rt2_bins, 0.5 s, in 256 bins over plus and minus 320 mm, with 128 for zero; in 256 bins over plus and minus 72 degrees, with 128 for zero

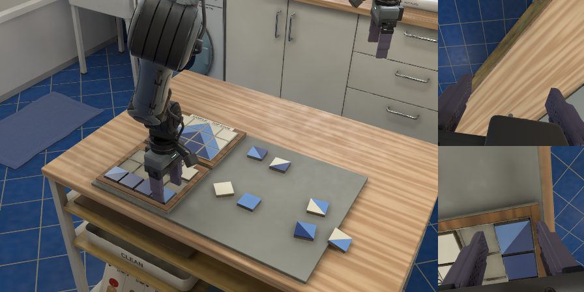R -101 -291 56, -1 1 -100, -49 -87 0, 60. L 451 106 252, 0 0 -100, 0 -100 0, 94. Base. Camera 58 -1202 849, -3 81 -59, 100 4 0

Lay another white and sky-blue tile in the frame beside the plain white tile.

0 177 114 131 133 136 129 92 128 128 128 128 128 128 0 128 128 128
